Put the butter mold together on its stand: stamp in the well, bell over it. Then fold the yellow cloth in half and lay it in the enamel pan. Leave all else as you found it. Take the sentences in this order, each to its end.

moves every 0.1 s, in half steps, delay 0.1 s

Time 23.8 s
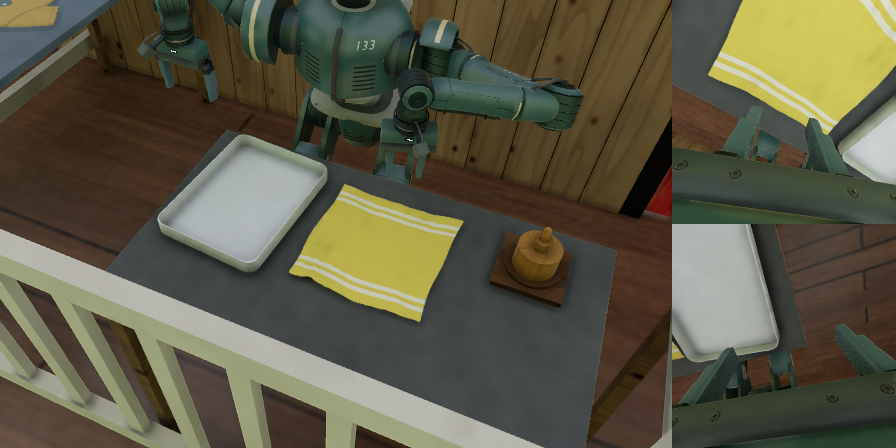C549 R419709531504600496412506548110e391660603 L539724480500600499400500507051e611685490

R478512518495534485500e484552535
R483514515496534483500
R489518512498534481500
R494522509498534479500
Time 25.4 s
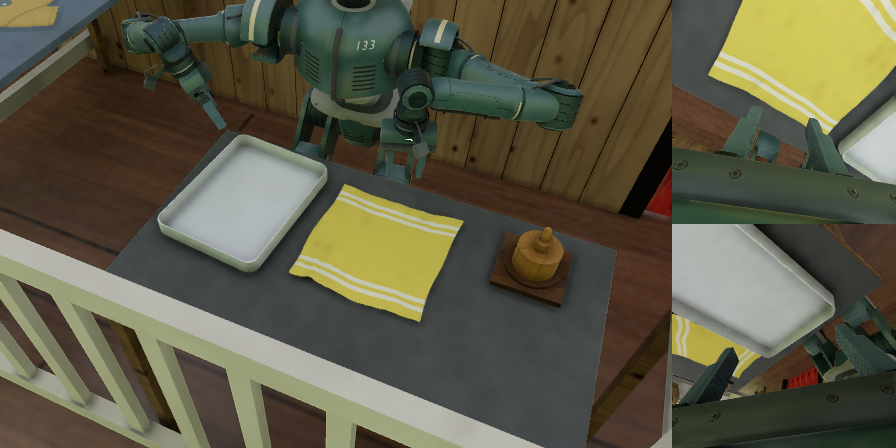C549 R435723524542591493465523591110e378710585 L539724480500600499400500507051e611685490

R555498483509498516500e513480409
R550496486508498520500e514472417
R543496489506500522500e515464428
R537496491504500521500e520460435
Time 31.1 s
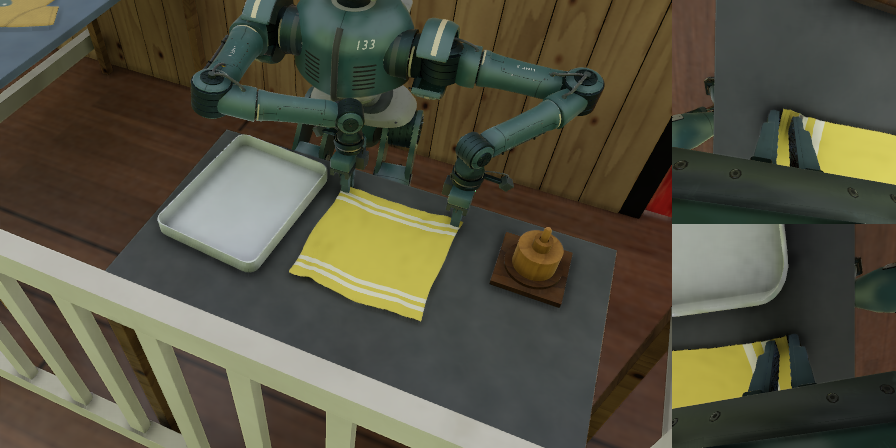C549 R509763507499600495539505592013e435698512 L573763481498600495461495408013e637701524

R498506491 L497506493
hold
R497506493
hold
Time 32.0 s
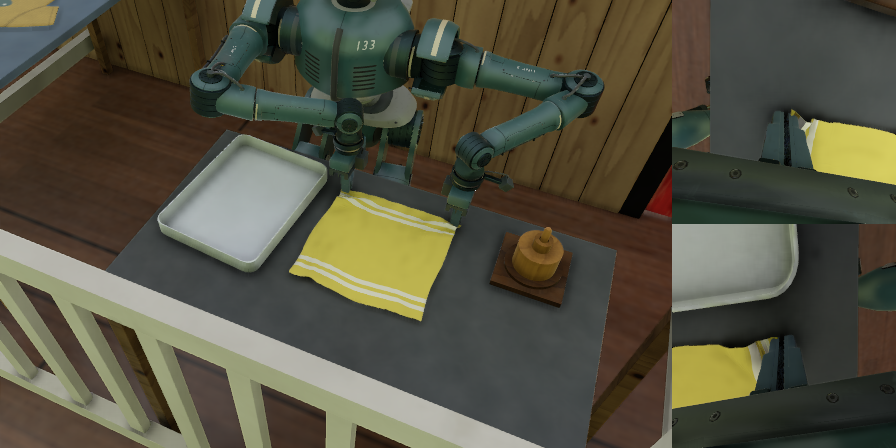C549 R509760504499600497539504592003e435696512 L572760478498600496461496408003e636701521

R482428443498500500500 L472428447
R479440436 L470440440
R482458443 L472458449
R487476456 L477476462
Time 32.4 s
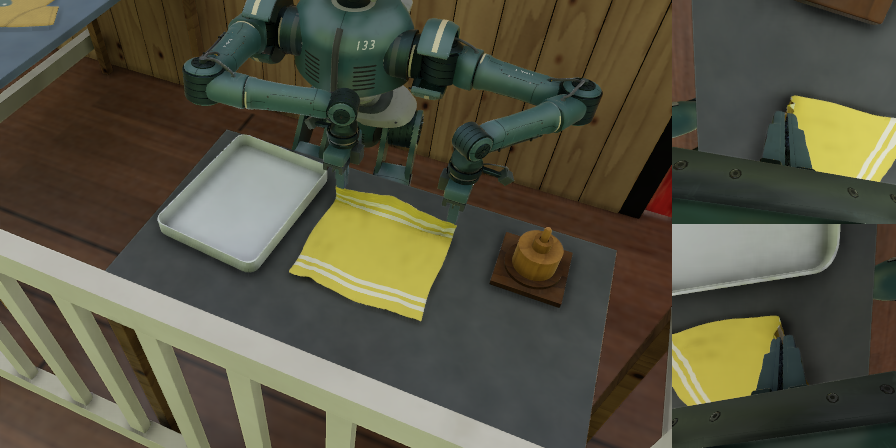C549 R505746493499600496539504592002e432690514 L566746468498600496462495408002e631698511

R493490476 L488490479
hold
hold
hold
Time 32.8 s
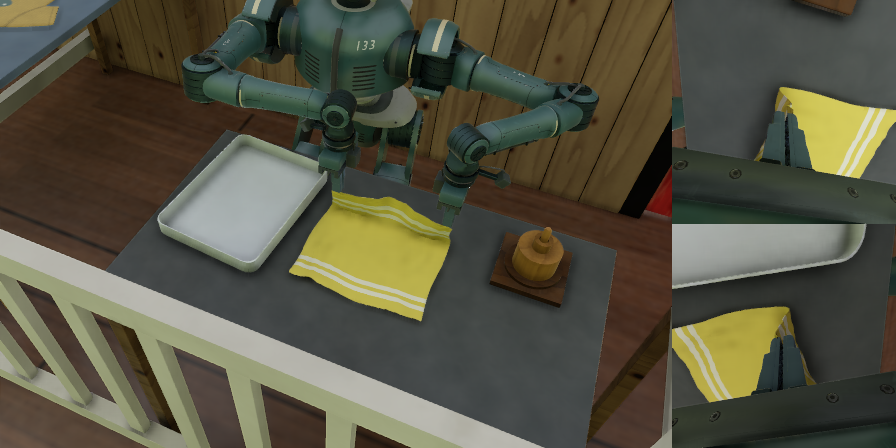C549 R503743487499600496539504592002e432689514 L563743463498600496462495408002e627697506

hold
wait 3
R492500482 L492500482
R482500461 L482500461
R469502434 L471502436e461488453
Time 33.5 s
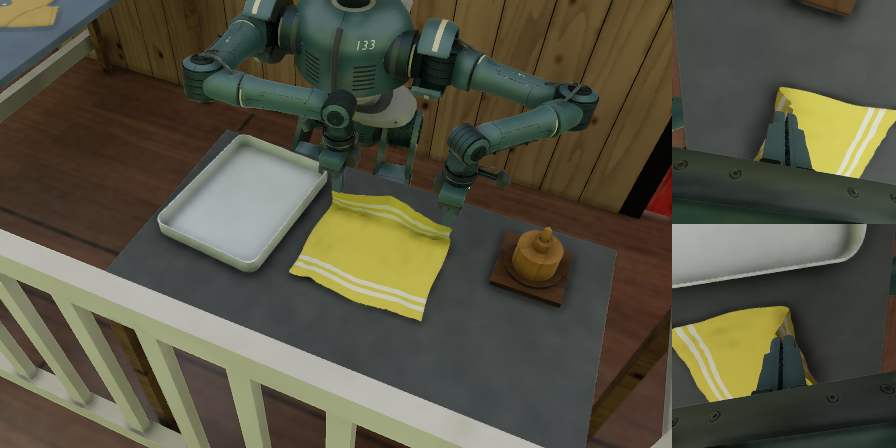C549 R503743487499600496539504592002e432689514 L563743462498600495462495408002e627697505

R461506416 L462506418
R456514407 L458512407
R455524406498500502500 L456524407
R460534412 L461534414
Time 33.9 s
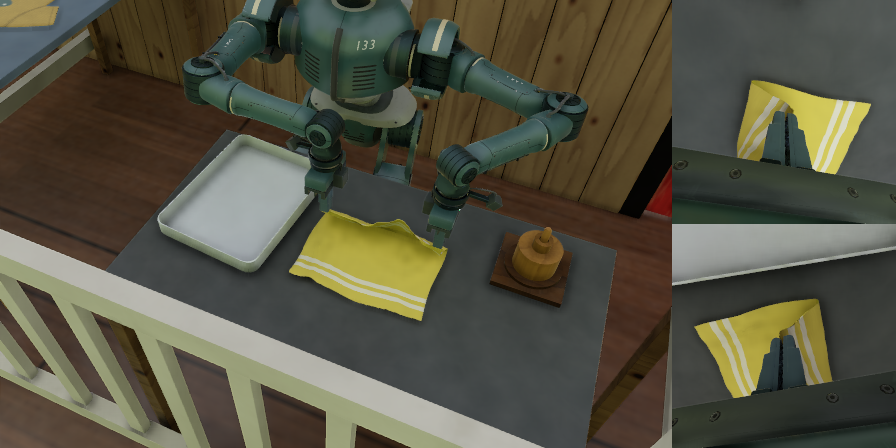C549 R494745468499600497539503592002e433692513 L555745444498600496462496408002e613696490

R464542421 L464542421
R466550429 L468552430
R471552436 L473554437
R478546450 L478546450
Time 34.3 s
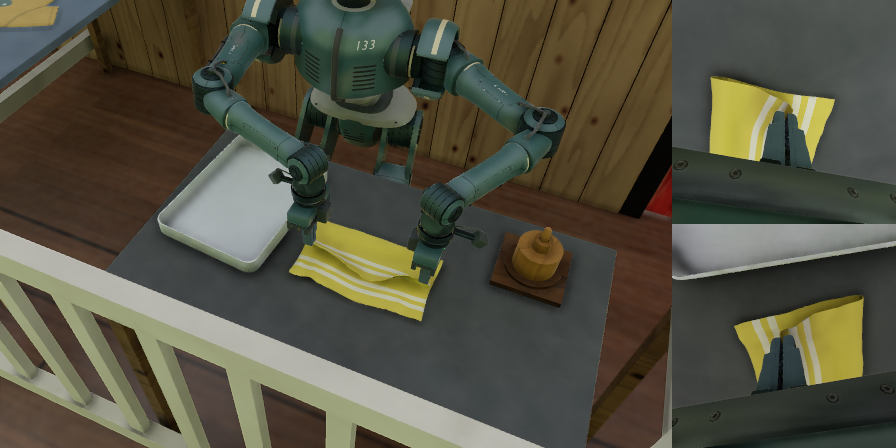C549 R488752454499600497539503592002e438696512 L548752429498600496462496408002e604698483

R483534464498500502538 L483534464498500500538
R489516473 L489518475
R494506482 L492506482
R496500489500500500500
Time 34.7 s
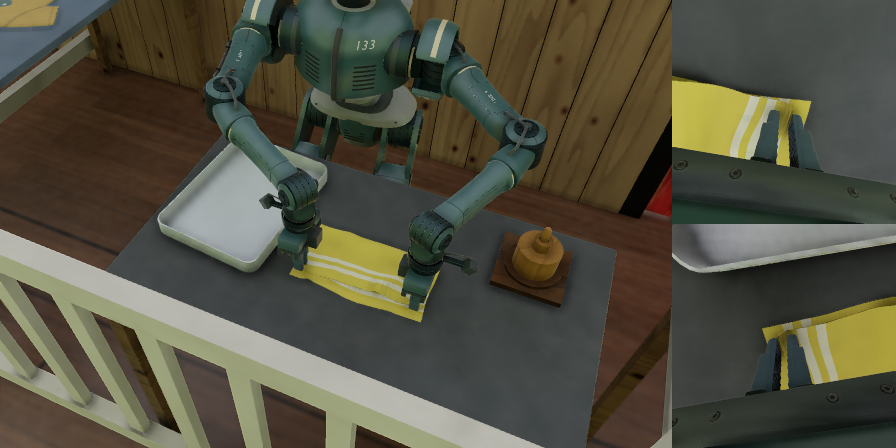C549 R484759445499600496539504592018e444701510 L544760421498600496462495408022e595701479

L498500498
hold
hold
hold
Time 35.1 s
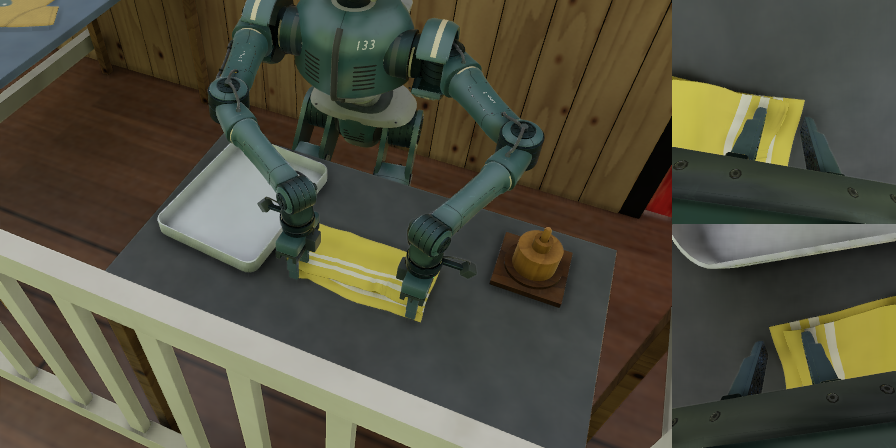C549 R483759444499600496539504592040e445701510 L544760420498600496462495408040e594701479

hold
R499482496 L499482496
R499462496500500500494 L499462496500500500494
R505446513 L506446511
R514446538 L517446534e534474515
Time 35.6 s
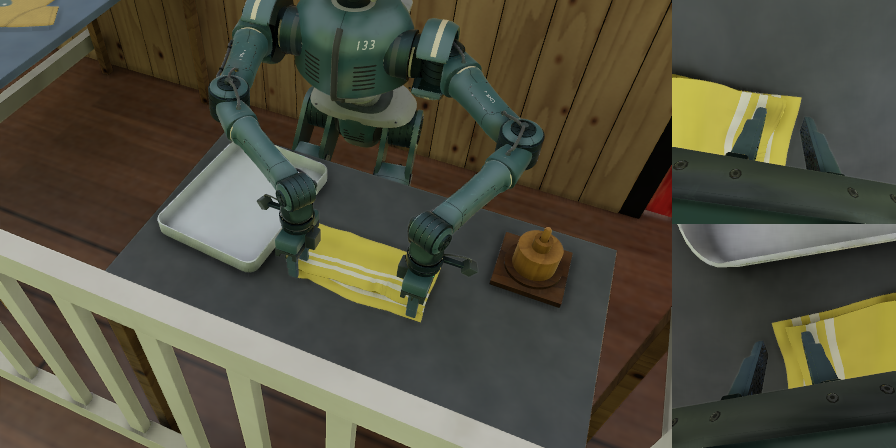C549 R483756443499600496539504592036e445699510 L543756419498600495462495408039e594700478

R526464569 L531464566502500500500e561478531
R534492591 L540492588
R535518595 L544518591
R533528585 L538528580
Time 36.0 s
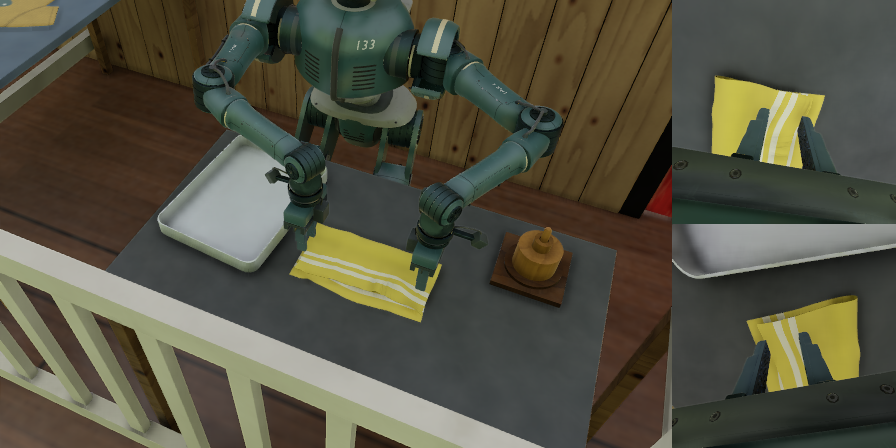C549 R488749456498600495539505592034e436694512 L549749431498600496461495408034e605696485

R525532563 L528532561
R516528542 L518528541
R508518522 L510516521
R503506507
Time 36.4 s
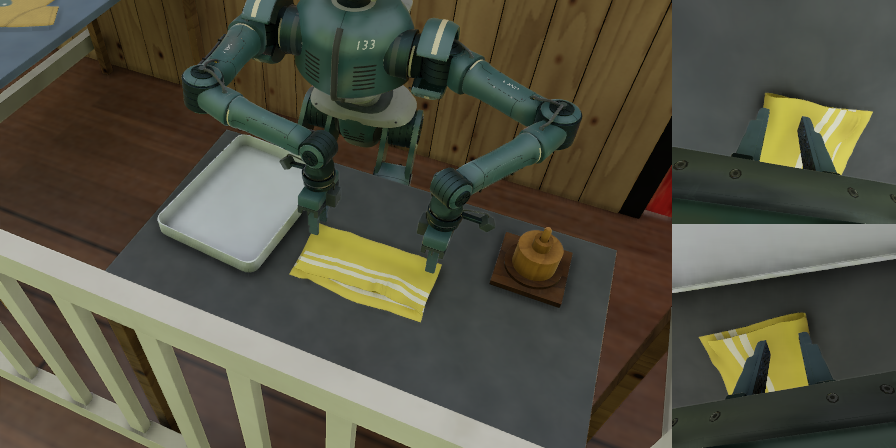C549 R493754470498600495539505592034e431696513 L555755445498600496461495408034e616698493

hold
hold
R502502502 L500504500
R505516513502500500500 L506518509500502498500
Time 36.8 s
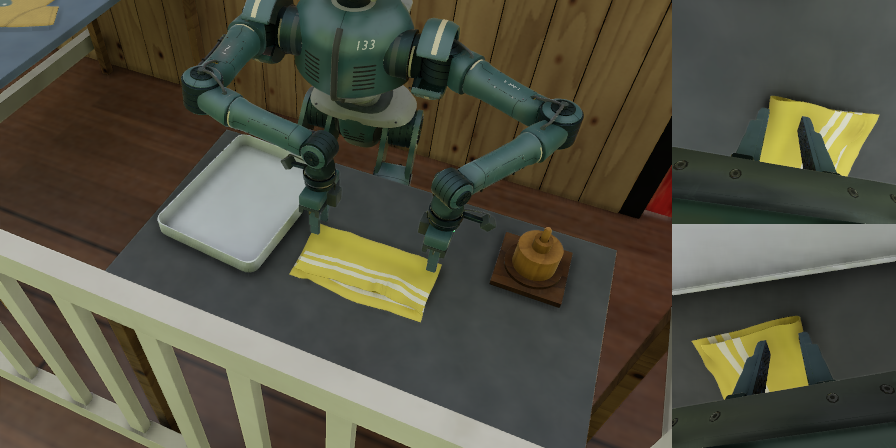C549 R493755470498600496539505592034e431696513 L556755445498600496461496408034e617699493

R509534524 L511534517
R508538520 L510540512
R504532509 L503534505
R500522500 L500522500
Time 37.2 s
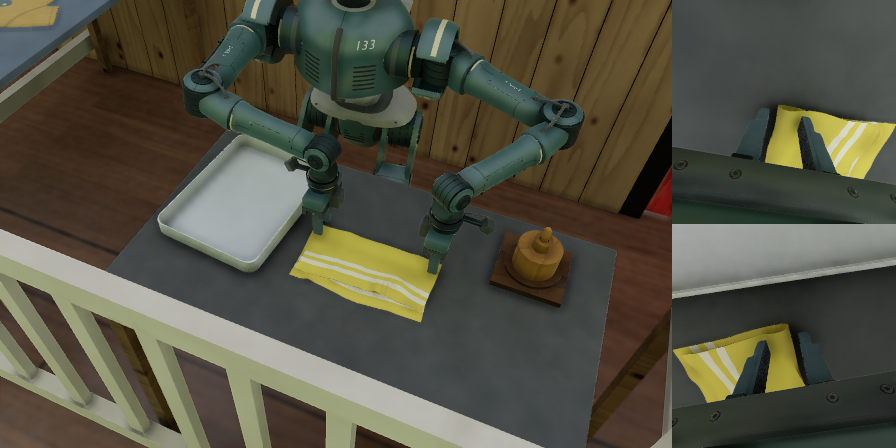C549 R495760474498600496539504592034e431699513 L557761448499600496461496408034e618700494

R500512498500500498492 L500510498500500500492
L500508498
R498506498500500500485 L498506498500500500483
R500506500
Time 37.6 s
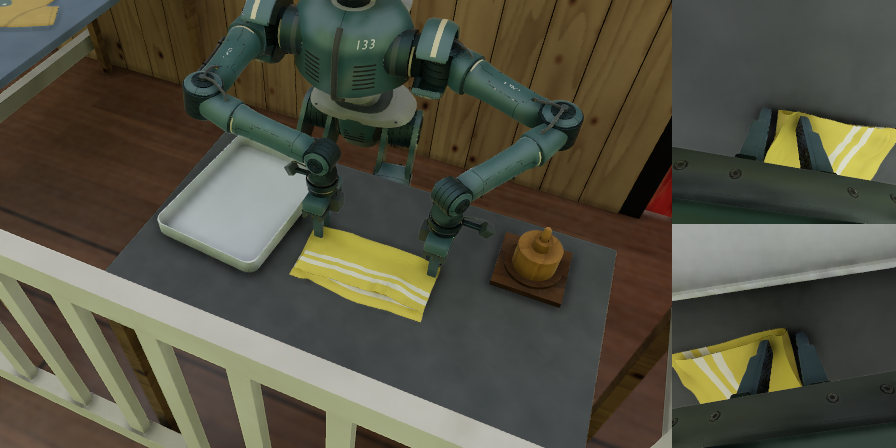C549 R494763473498600496539504592026e431700513 L557763447498600495461495408027e618701494

R500506500502500500491 L502506502502500498491
L500508500
R498508498502500498495 L500508498502500500495
R497506495502500498495 L501508496502500500495
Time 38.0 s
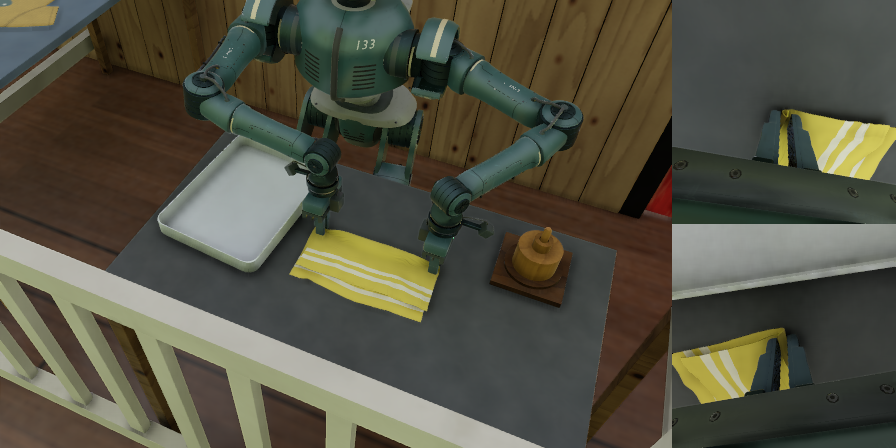C549 R495763473498600496539505592010e431700513 L557763447499600495461495408011e618701494

hold
hold
hold
R488488491500494502500 L497488505500494500500
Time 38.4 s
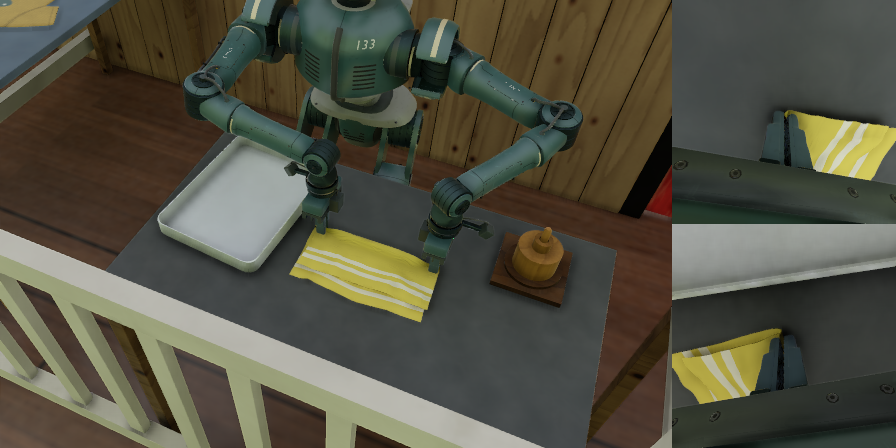C549 R495763473499600497539503592003e431700513 L557763447498600496461496408003e618701494

R479466485498488502500 L493466515500488500500
R470436477498478500500 L484434529500480500500
R464414476500472500500 L475412542500472500500
R460408469500466500500 L469408551500466498500
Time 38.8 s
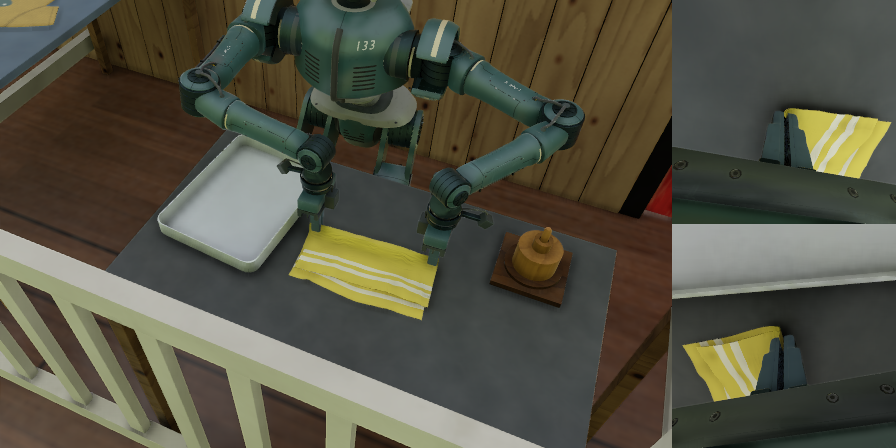C549 R491756471499600496531504595003e429697514 L555756450499600496468496405003e618699495

R460416467500462500500 L464416554500462498500
R462430467500460502500 L459430557500460500500
R464444468500462502500 L457444558502460500500
R468464469498462500500 L455462556502460500500e477474483
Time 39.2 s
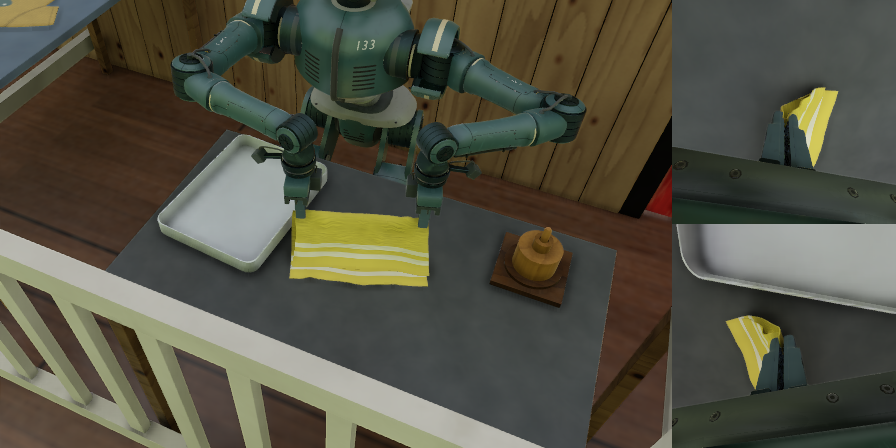C549 R483738464500600496505504600003e426689516 L548739461500600495494495400003e616695493

R470478469498460500500 L451476555500460500500
R471488471500460502500 L449486555500462500500
R473490472500460502500 L449490555502462500500
R475492472500462500500 L448492552502460500500
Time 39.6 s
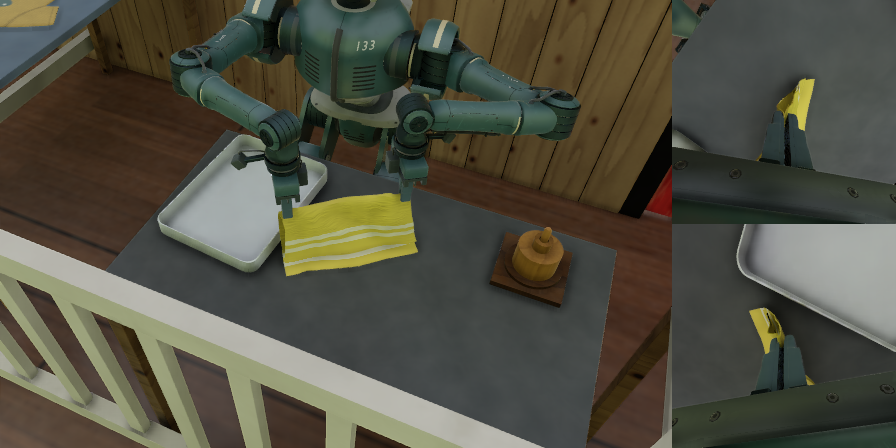C549 R476732458501600496477504597003e426687516 L538733473501600495522495403003e610690489

R475492472500462500500 L444492551500460500500
R479492473498460500500 L442492551500460500500
R481492475498460502500 L440492551500460500500
R484492478500460502500 L437492548502460500500
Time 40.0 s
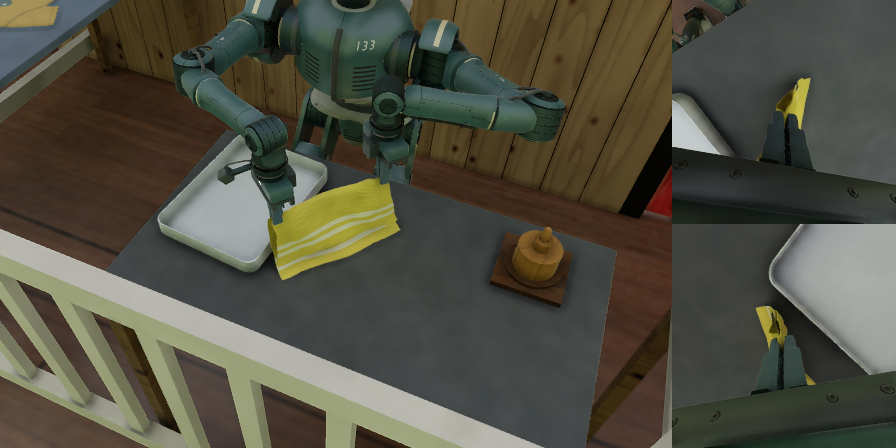C549 R471731453502600497451504587003e428687516 L527731484502600496548495413003e600686483

R488492479500462502500 L435492545500460500500e425468478
R490492479500462500500 L432492543500460500500e420464483
R491492484498462500500 L430492542500460500500
R495492487498462500500 L432492539502462500500
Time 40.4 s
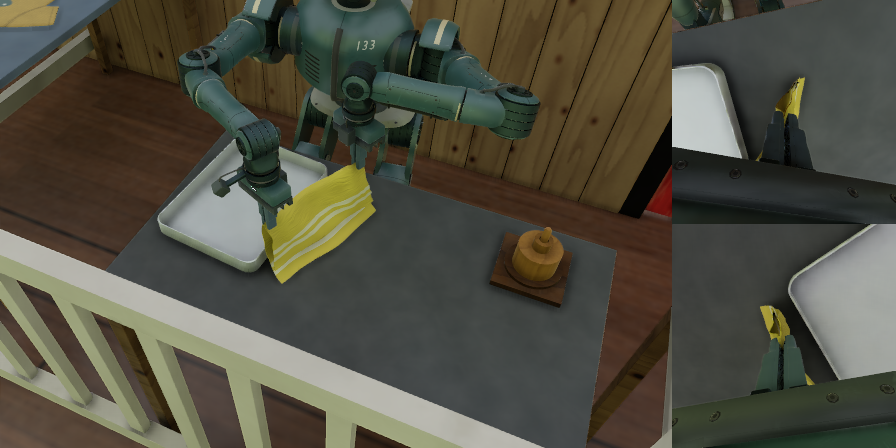C549 R469729448502600497429504570003e431687514 L513729493503600497571495430003e584679478

R494492489500466502500 L438492532500466500500
R497494493500474502500 L452494524500474500500
R499496496500482500500 L466498517500482502500
L482498508
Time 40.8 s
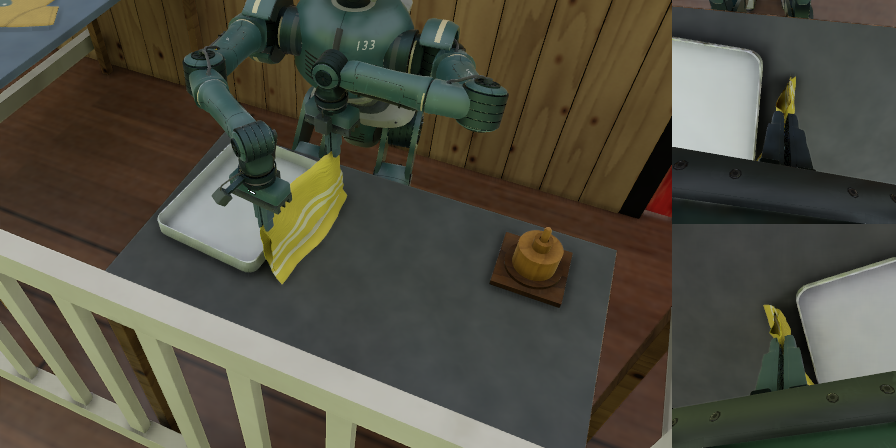C549 R468727446503600498414504551003e434686514 L500727500504600498586495449003e569675477

hold
hold
hold
hold
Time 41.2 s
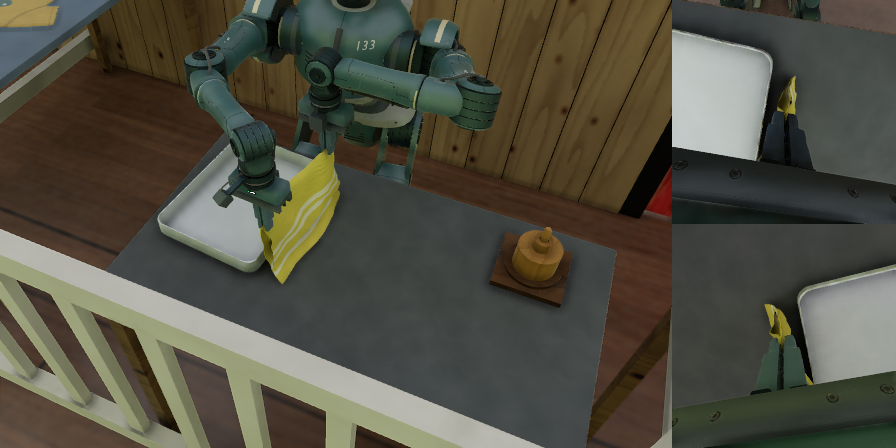C549 R468727446503600498412504548003e434686514 L498727501503600498588496452003e566674477

hold
R500500500500498500500
hold
R492508507 L493508505
R483520515 L481520514500498500500
R466536527 L464536527
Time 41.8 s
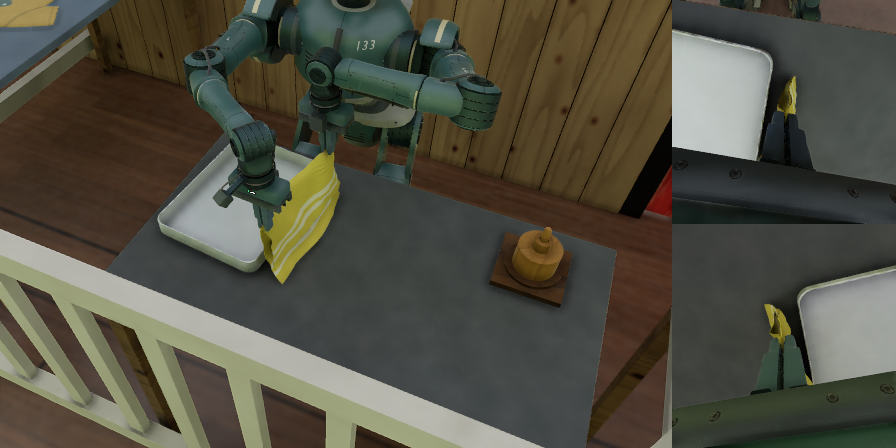C549 R467727446503600498412504547003e433687514 L497728502503600498588496452003e566674477

R453548539 L448548540500498500500
R439558544500498500500 L437558546
R432564549 L428562548
R426564548 L424564547500498500500
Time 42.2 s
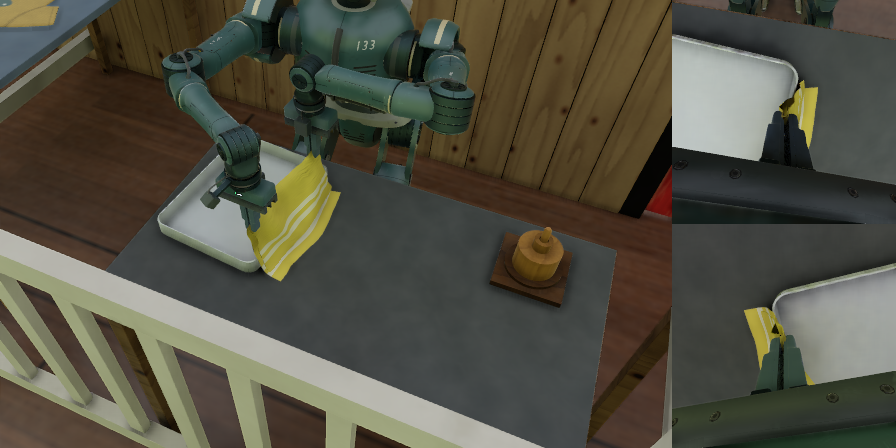C549 R458737453503600498412504547003e419692519 L488737509504600498588496453003e552677476

R423562547 L421562546
R421556543 L421556543
R426548539 L426548539
R430540538 L431540536
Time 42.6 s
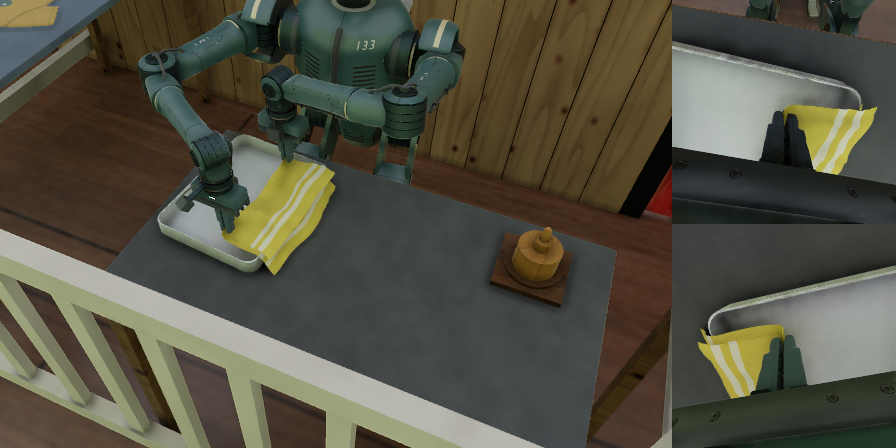C549 R442750462503600497411504546003e403698529 L471750518504600498589495454003e532683481

R431534536 L433534537
R440528532 L440528532
R454520523502500500535 L454520523500500502535
R470512516 L470512514
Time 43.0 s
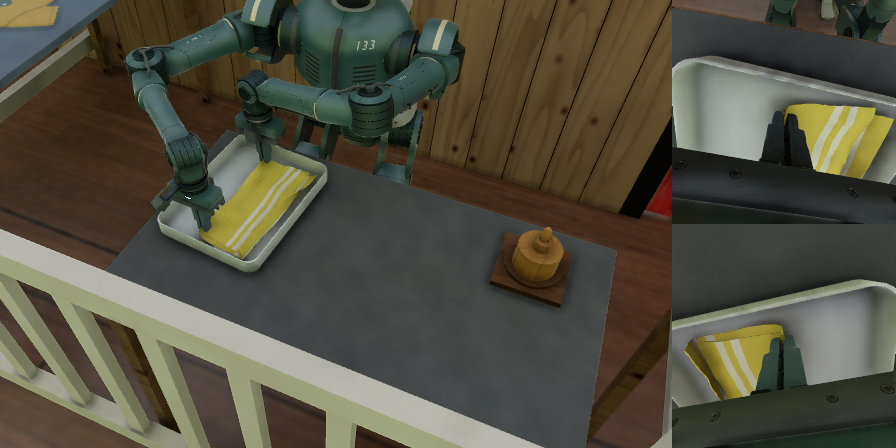C549 R428757470503600498412504546003e394702539 L457758526504600498589495454003e518689488

R482506508500500500500 L482504508
R491502504 L491500506
hold
R500498500 L500500500
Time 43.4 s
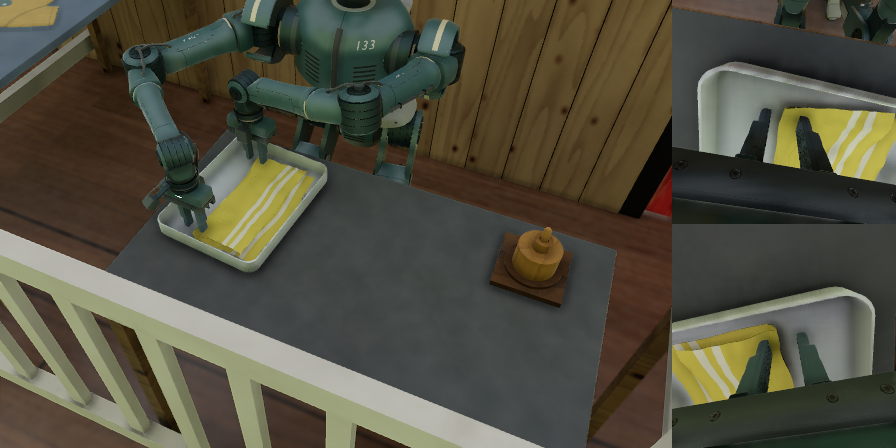C549 R423759472503600498411504546034e392703543 L453759528504600498589496454034e514690491

hold
hold
R500488500 L498490500
R498472502 L498472502
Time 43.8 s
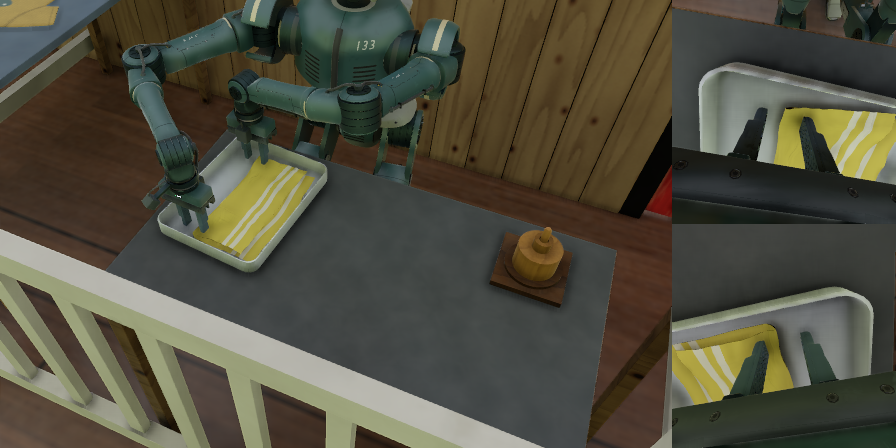C549 R423759472503600498411504546038e392703543 L453759528504600498589496454038e514690491

R498448500 L500448500
R503428497 L502426498
R512416492 L512416492
R521416490 L521416488
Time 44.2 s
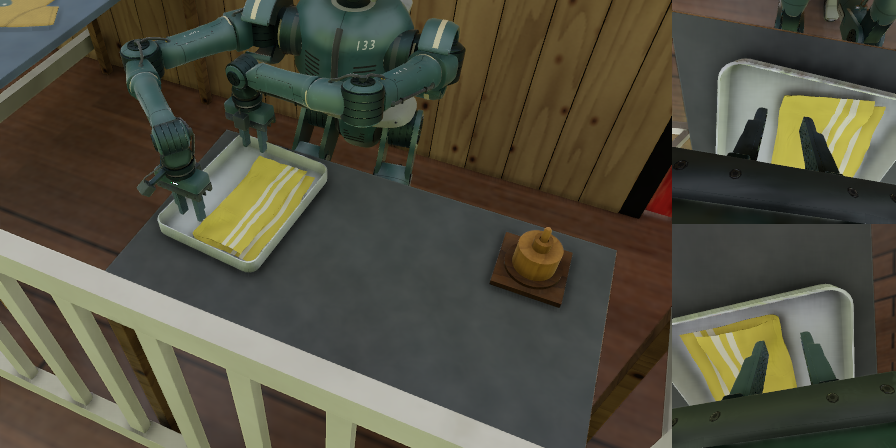C549 R423747472503600498411504546038e392699543 L453747528503600498589496454038e515685491

R521428488e516464483 L521430488
R516448491e516466483 L516448491
R509470494e510482490 L509470496
L504488499
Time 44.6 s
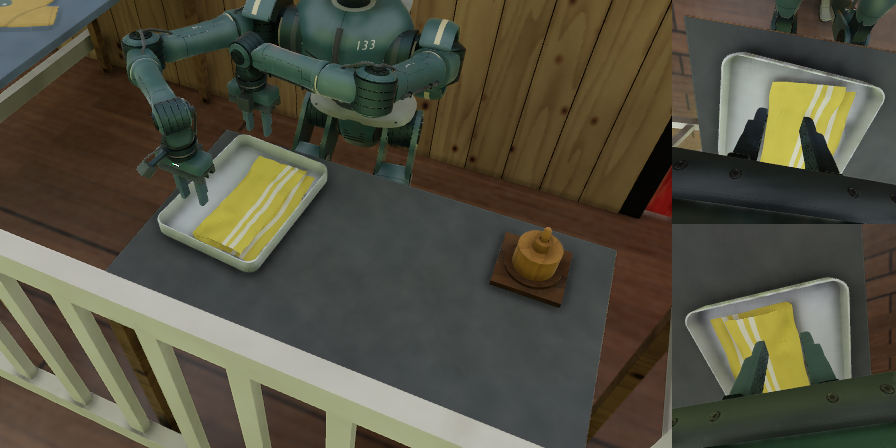C549 R427733470503600498411504546038e395691539 L457734526503600498589496454038e520678490

hold
hold
hold
hold
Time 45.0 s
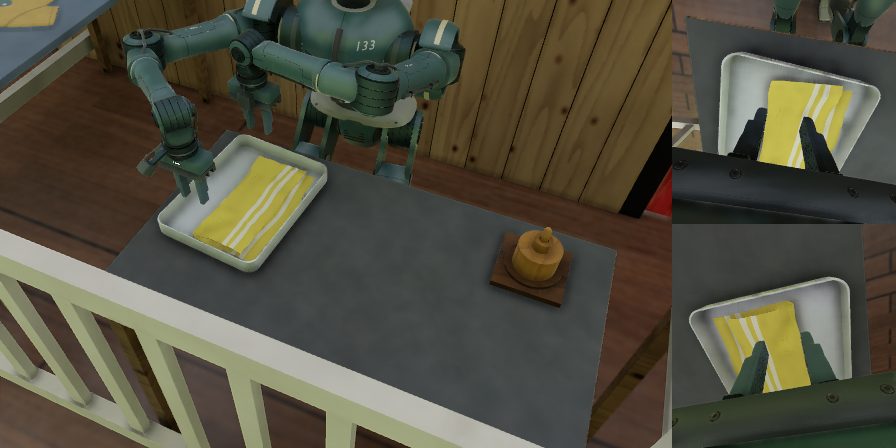C549 R428733470503600498411504546038e395691539 L457733526503600498589496454038e520677490

hold
hold
hold
hold
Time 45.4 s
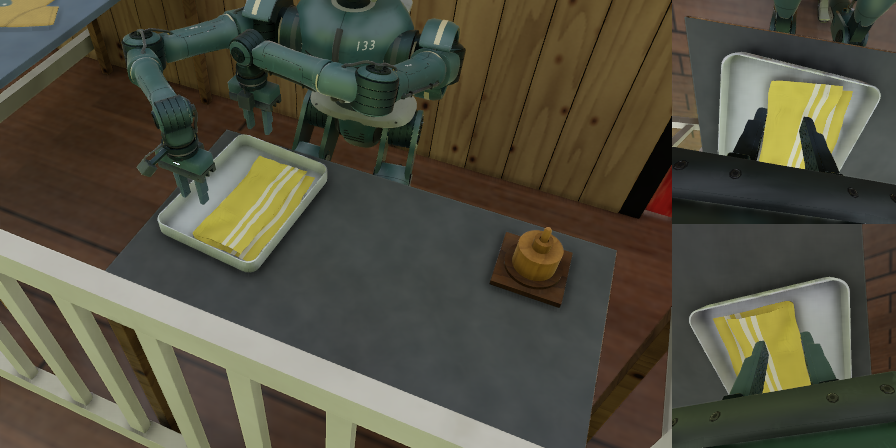C549 R428733470503600498411504546038e395691539 L457733526503600498589496454038e520677490

done
